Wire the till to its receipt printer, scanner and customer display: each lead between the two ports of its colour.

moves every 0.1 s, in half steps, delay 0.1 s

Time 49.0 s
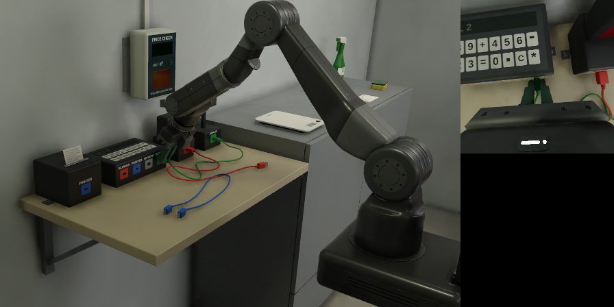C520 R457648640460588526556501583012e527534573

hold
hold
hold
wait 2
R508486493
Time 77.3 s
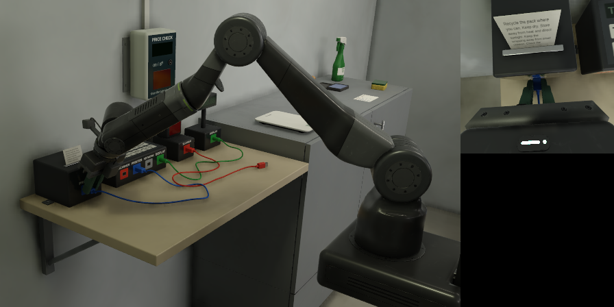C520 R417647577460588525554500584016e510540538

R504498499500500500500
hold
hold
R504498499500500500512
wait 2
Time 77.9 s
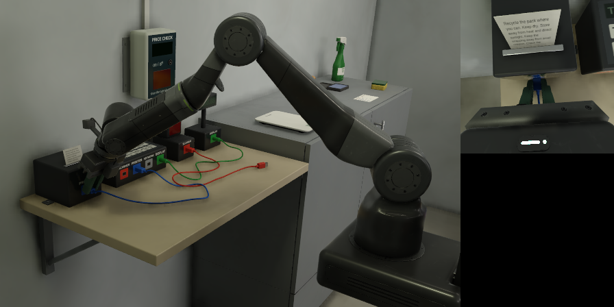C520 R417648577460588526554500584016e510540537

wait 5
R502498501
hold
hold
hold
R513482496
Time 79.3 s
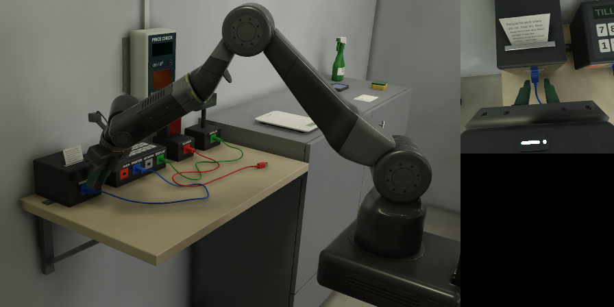C520 R423641576461588526555500584028e515533537

R570486552505530496500
R571498562507534494500
R571500562507536494500
R571500562507538494500
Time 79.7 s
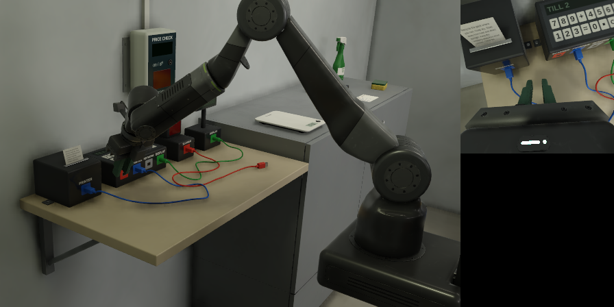C520 R436637584468588535568496573019e521526539

R570498561504538493500
R570500561504536493500
R570500561504536493500
R572500560504536493500
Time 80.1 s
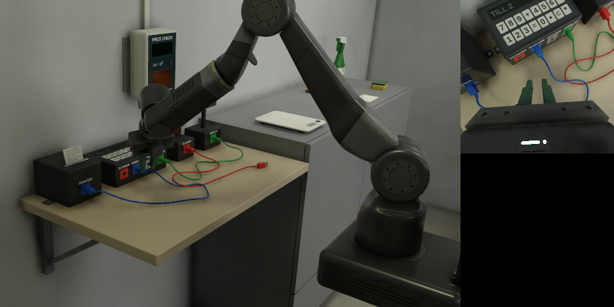C520 R454638599486588546587489548019e524525544

R572500558504536493500
R572500558504536493500
R572500558502536491500
R572500558502536491500
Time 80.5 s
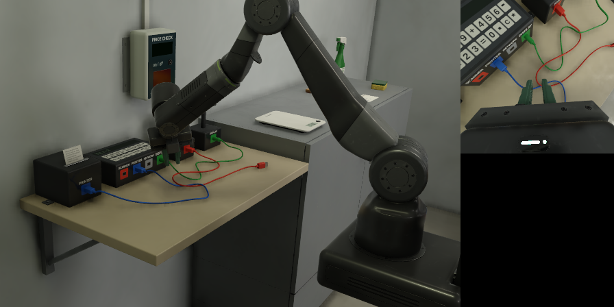C520 R469638612504587549596483522019e525525550

R571500556502538491500
R571500556500538492500
R569500557500536492500
R570502554500536492500
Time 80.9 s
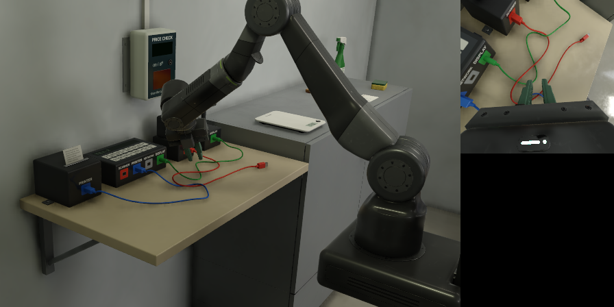C520 R483638623521586546597477497019e527527558

R570500552500536492500
R570498552498536492500
R570500552498536492500
R570500552498536492500
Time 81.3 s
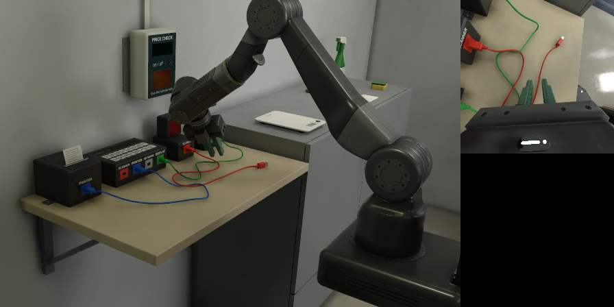C520 R498639635538585537591471471019e529530568

R568500553496536493500
R567500551496536493500
R567500551496536493500
R567506549496536493500
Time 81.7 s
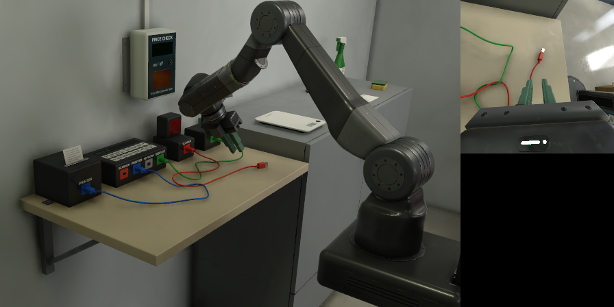C520 R514639647551583522578465448019e532535580

R564512548496534493500
R551522539496528495500
R537530527497522497500
R520528513498514499500
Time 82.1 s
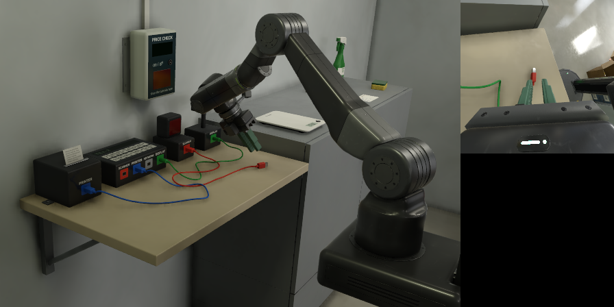C520 R529642659559581502559459430019e535544592

R507518504499508498500
R501506498
R499500496500500500500
hold
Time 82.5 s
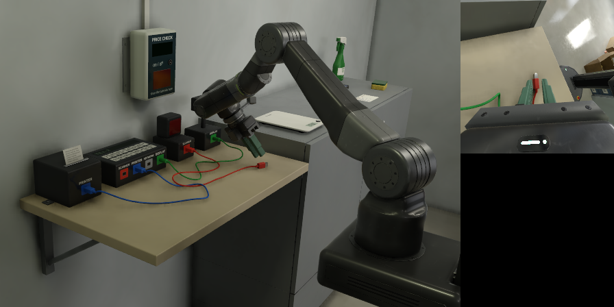C520 R532647661560580497552458426019e535549596

hold
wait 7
R501498496
hold
hold
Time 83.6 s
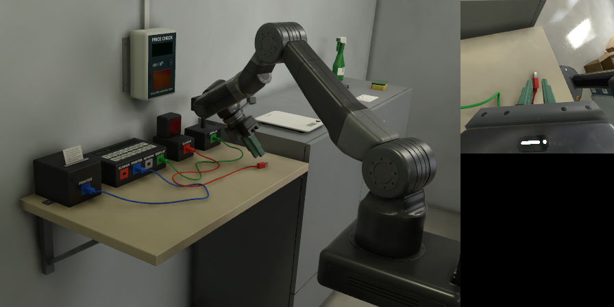C520 R531647660560580497553458426019e535548596

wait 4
R502508501500504500500
R503518503500508500500
R502522501500506500500
R502520499
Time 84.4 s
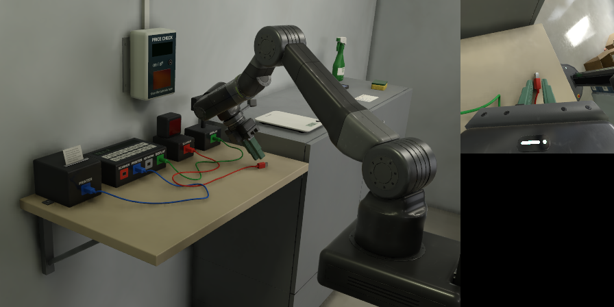C520 R532650661560580494550457425019e535551598

R501516498
R501512498
R502506493
R505506490
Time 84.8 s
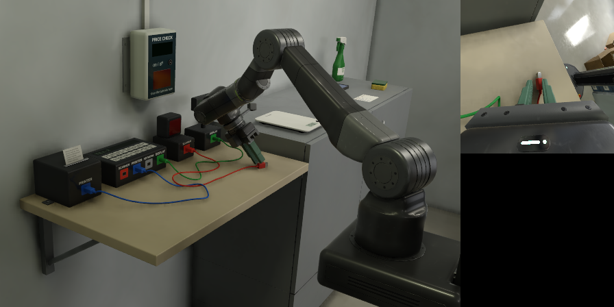C520 R532652661560580494550457424019e534553599

R509506487
R508508485
R507510488
R505510490503500503500
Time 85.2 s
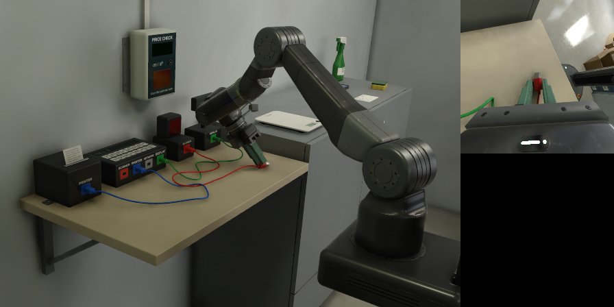C520 R533652659560580494550457425020e535551598

R506506492508500506500
R506504492511500509500
hold
hold
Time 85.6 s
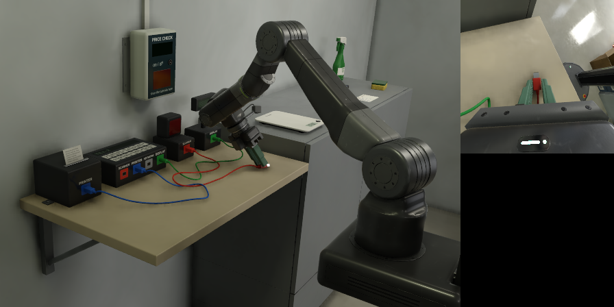C520 R534653657557582499551464422019e536548596

hold
R501502498500500500497
hold
hold
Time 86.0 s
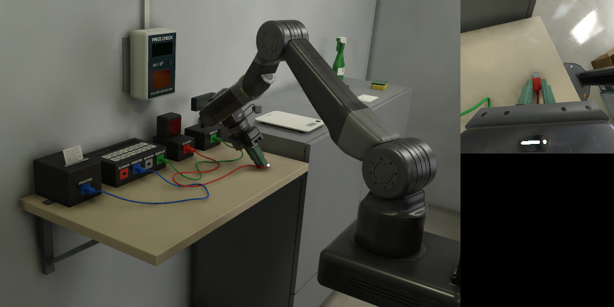C520 R534654658556583499551464422019e536547596

hold
R501502498500500500497
hold
R503502495506500505500
R503504495516500512500
R503506495524500518500
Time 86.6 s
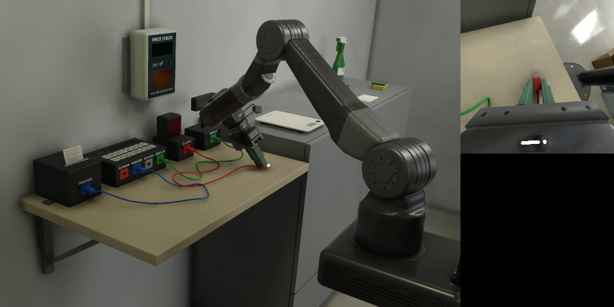C520 R534654657556583501552466422016e536546595

R503506497527500519500
R503508497527500519500
R503508497526500517500
R503506495519500513508
